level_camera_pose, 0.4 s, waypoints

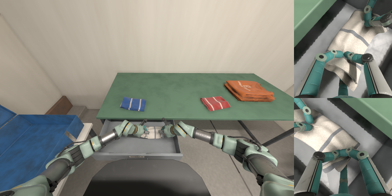R 123 722 399, -36 84 41, 93 27 25, 5, tips 0 -11 143, 7 -6 139, -9 9 145. L -11 722 400, 50 80 34, 82 -30 -48, 8, tips 0 12 144, 10 -2 143, -12 -6 145. Base. Head 0 42. Camera 1463, 0 67 74, 100 0 0
R531680350464584541593527525005t500500500i500500500m500500500 L497681350550580534582470452008t500500500i500500500m500500500 B500500500 E500500

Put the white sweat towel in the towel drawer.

R531688347466585540594526524027t500525483i472494478m532478468 L497688347548581533583471452027t500474482i469514473m534519470 B500501500 E501500
